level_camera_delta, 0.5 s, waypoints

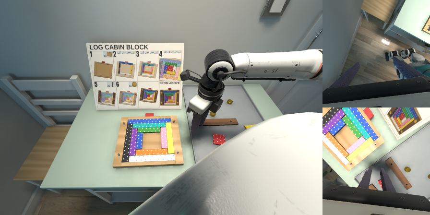R 139 445 308, 0 100 0, 70 0 71, 31. L -439 217 -149, 0 100 0, 82 0 57, 128. Base. Head -34 48. Camera 524, 0 74 67, 100 0 0

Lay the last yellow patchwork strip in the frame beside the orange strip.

R674500525500435499503 L500500500500500500500 B500500500 E500500
